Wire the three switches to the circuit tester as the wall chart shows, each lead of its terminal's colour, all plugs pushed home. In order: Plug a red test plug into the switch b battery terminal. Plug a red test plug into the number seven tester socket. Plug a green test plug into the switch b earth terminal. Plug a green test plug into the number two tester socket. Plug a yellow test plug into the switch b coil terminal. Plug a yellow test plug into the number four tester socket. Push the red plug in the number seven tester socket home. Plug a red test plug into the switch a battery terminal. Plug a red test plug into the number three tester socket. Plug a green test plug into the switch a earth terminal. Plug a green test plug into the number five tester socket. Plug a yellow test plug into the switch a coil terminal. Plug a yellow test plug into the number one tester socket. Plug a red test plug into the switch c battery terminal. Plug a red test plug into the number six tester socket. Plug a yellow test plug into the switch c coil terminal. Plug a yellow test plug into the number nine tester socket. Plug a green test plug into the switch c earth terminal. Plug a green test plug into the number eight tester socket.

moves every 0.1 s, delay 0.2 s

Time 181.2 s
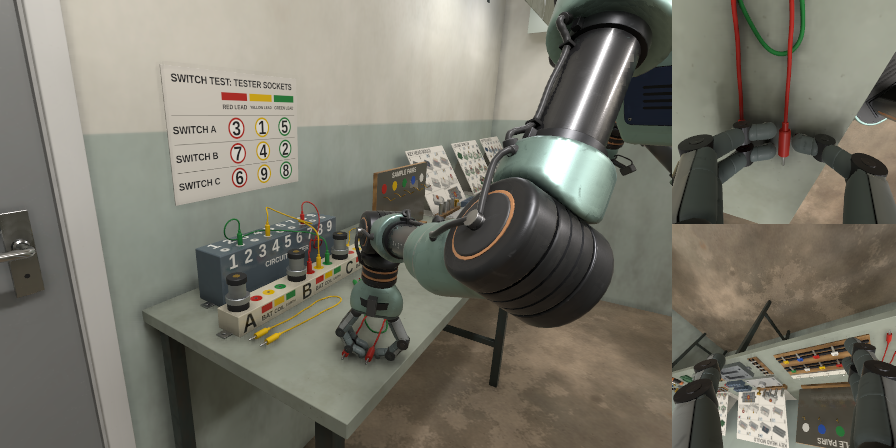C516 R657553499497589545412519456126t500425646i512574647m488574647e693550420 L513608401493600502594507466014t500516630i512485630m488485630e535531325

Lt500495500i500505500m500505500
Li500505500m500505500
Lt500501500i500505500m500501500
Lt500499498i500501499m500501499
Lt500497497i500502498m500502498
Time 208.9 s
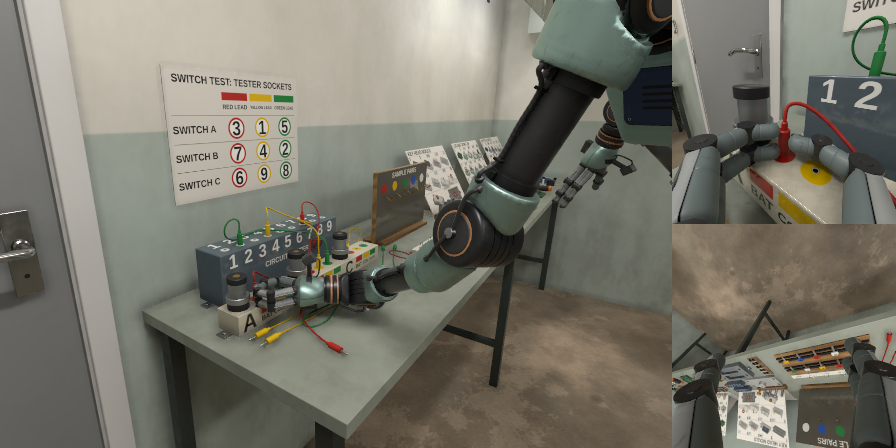C516 R658553499497589545412519456126t500425646i512574647m488574647e693550420 L455593436400501497497503600012t500516629i512485630m488487630e548545383

Lt500500501
L504501498t500499500i500501500m500496501
L510500499
L518499499
L526497500
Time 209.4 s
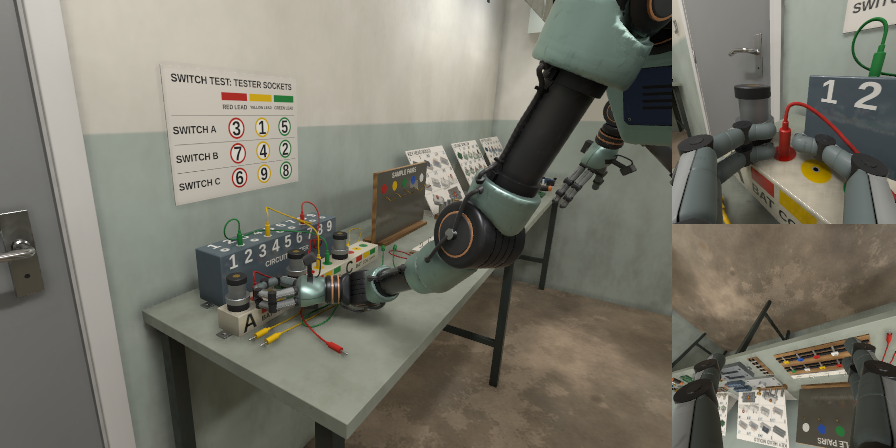C516 R657553499497589545412519456126t500425646i512574647m488574647e693550420 L457593436400501497497503600015t500516630i512485630m488483631e549546382

L535493501
L542487502m500501499
L546483500501503500500m500502499
L547482497503510499500m500503499
L540486492504518499500m500502500
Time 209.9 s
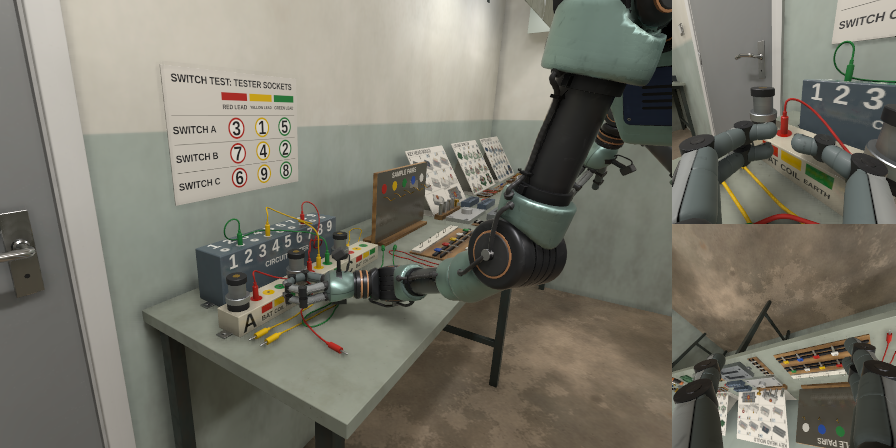C516 R658553499497589545412519456126t500425646i512574647m488574647e693550420 L478587436400502501501501600014t500516629i512485630m488483631e563550373

L525495487505525498500
L512505485506530496500
L504510486505532494500
L500512487504531492500
L499511486502531490500
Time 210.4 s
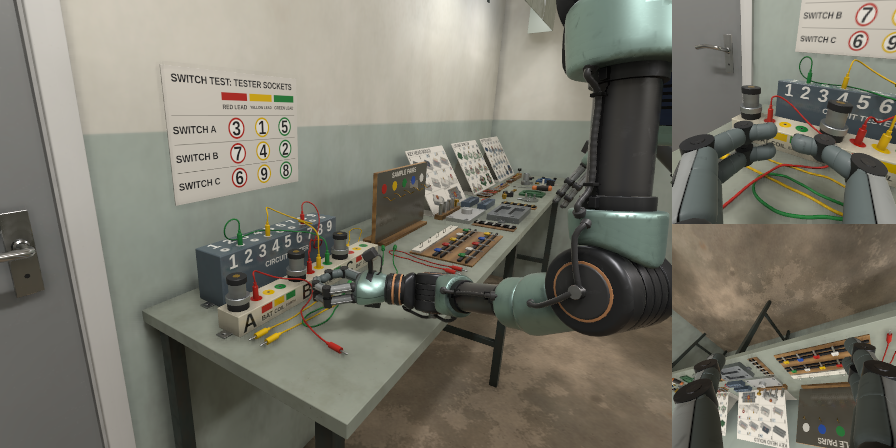C516 R658553499497589545412519456126t500425646i512574647m488574647e693550420 L488587431410507543542492590013t500516629i512485630m488485631e570548342

L499509487500529488500
L499507490497528485500
L499505493495523485500
L500504494492518486500
L500504495491514487500
